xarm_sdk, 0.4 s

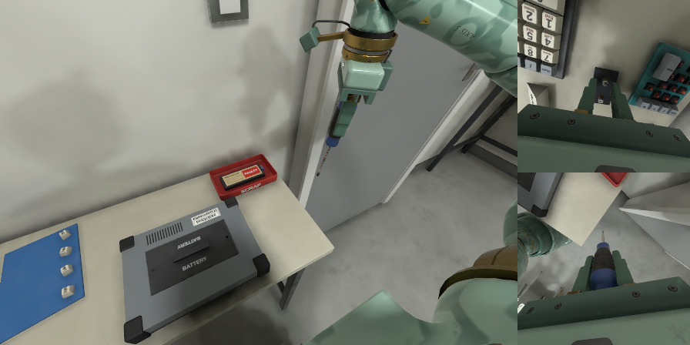R 403 -330 274, 1 0 -100, 78 -63 0, 29. L 476 504 30, 1 -1 -100, 100 0 1, 24. Base. Camera 166 -36 504, 61 -31 -73, -45 -89 0
right.set_servo_cartesian([403.5, -329.6, 274.2, 179.8, -0.5, 50.9])
right.set_gripper_position(226)
left.set_servo_cartesian([475.9, 503.6, 30.3, 179.3, 0.4, 90.0])
left.set_gripper_position(185)
base.move(0.0, 0.0, 0.0)

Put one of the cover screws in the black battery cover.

right.set_servo_cartesian([403.4, -329.6, 274.5, 179.8, -0.5, 50.9])
right.set_gripper_position(4)
left.set_servo_cartesian([476.3, 503.6, 29.7, 179.3, 0.4, 90.0])
left.set_gripper_position(62)
base.move(0.0, 0.1, 0.0)
